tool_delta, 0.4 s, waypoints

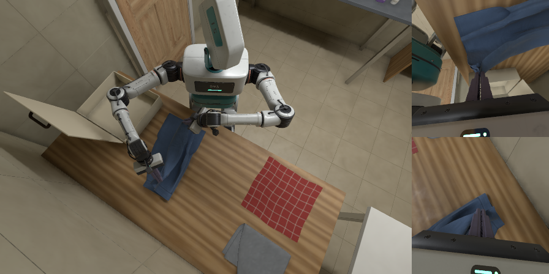R -256 977 113, 16 91 -39, -93 0 -38, 2. L -123 927 418, -56 77 31, -49 0 -87, 4. Base. Camera 1119, -1 94 33, 100 1 0

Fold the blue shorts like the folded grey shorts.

R518489498500501500499 L510500471500500500497 B500500500
